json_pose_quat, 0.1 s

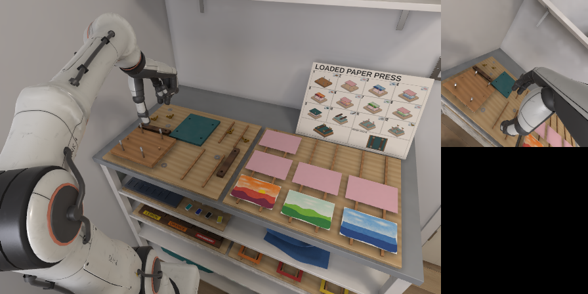R 514 54 297, 0 1 -100, 98 -17 -1, 93, tips 22 9 177, 33 124 178, 9 123 178, -14 57 94, -31 56 85. Base. Camera -159 -250 742, 75 12 -66, 11 -99 -5
{"arm": {"position": [0.514, 0.054, 0.297], "rotation": [0.004, -0.766, -0.643, 0.000], "gripper": 0.093, "thumb": [0.022, 0.009, 0.177], "index": [0.033, 0.124, 0.178], "middle": [0.009, 0.123, 0.178], "ring": [-0.014, 0.057, 0.094], "little": [-0.031, 0.056, 0.085]}, "base": [0.000, 0.000, 0.000]}

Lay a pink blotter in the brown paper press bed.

{"arm": {"position": [0.530, 0.004, 0.275], "rotation": [0.000, -0.774, -0.633, -0.001], "ring": [-0.014, 0.057, 0.093], "little": [-0.030, 0.056, 0.084]}}
